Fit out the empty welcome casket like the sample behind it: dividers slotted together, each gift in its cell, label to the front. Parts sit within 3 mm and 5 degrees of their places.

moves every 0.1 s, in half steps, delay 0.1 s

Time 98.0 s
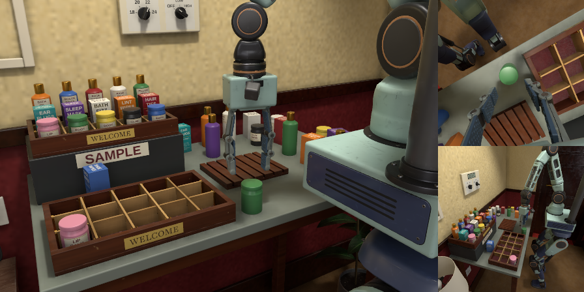C519 R516572428500600500403500475062e558426420

R506536481
R503534494
R500520500
hold
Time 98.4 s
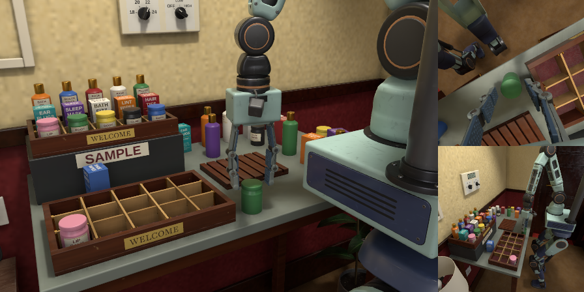C519 R517579424500600500403500476062e552429422

hold
R500500500500502500479
hold
hold
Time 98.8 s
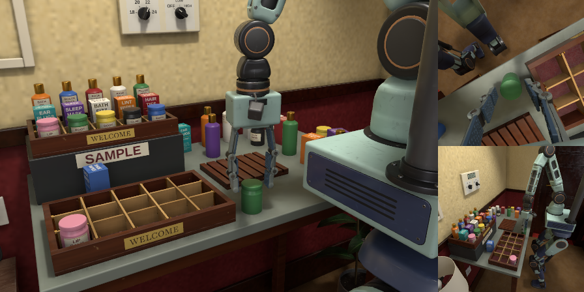C519 R516579424500600500403500476056e552429422

hold
hold
hold
R500478500500500500496
R500454500
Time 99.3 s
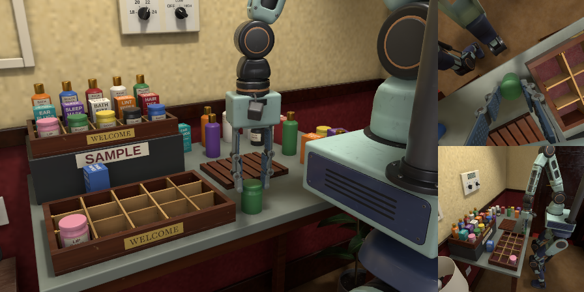C519 R516579424500600500403500476044e553428421

R498434500500502500500
R490430499500508500500
R472452497498530500500
R452480495498552500500
